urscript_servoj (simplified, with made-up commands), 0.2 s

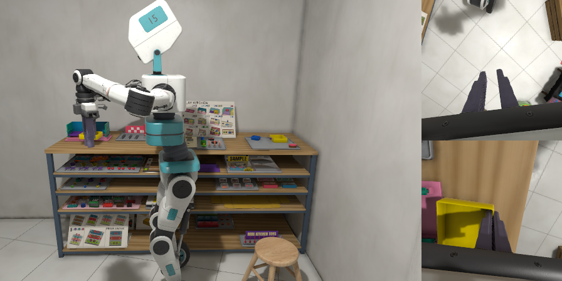R joints 83 67 -95 78 -91 77 23, 484 -482 68, 1 0 -100, 20 98 0, 2. L joints 102 76 -85 123 -78 102 -103, 350 332 240, 0 0 -100, -48 88 0, 22. Torso joints 386. Base. Camera 106 1538 565, -20 -95 -26, -98 20 2
right: servoj([1.4408, 1.1631, -1.6567, 1.3561, -1.5840, 1.3517, 0.3943])
right: rq_move(251)
left: servoj([1.7827, 1.3268, -1.4878, 2.1506, -1.3692, 1.7839, -1.7914])
left: rq_move(211)
set_torso([0.386])
set_base([0.000, 0.000, 0.0000])

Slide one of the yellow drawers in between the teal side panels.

right: servoj([1.4398, 1.1696, -1.6562, 1.3556, -1.5846, 1.3514, 0.3875])
right: rq_move(254)
set_base([0.000, 0.000, -0.0002])
